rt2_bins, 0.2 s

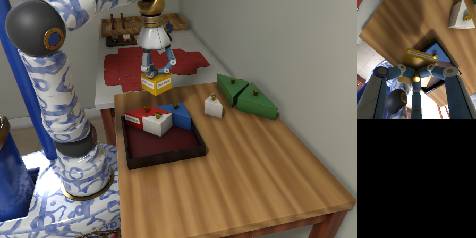R 311 120 1024, 0 2 -100, 32 -95 -2, 7, tips 0 -12 132, 10 6 132, -10 6 132. Base. Camera 208 -649 1384, 18 81 -56, 97 -23 -2

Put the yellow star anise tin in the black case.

0 141 93 124 128 126 155 255 128 128 128 128 128 128 128 128 128 128 128 128
